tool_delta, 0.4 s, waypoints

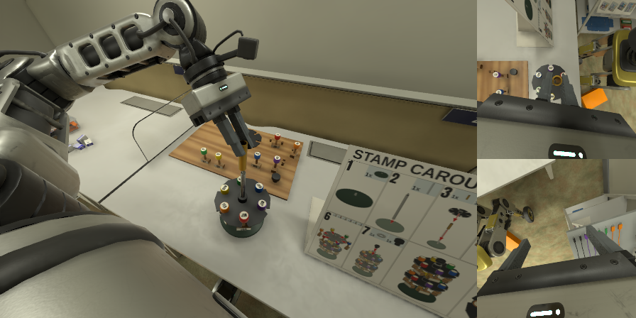R 496 199 -365, 0 100 0, 85 0 -52, 110. L 8 199 236, 45 82 -35, -62 1 -78, 17. Base. Head 31 45. Camera 481, 0 70 71, 100 0 0

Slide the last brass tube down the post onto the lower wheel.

L498500508499500499483 B500500500 E499500
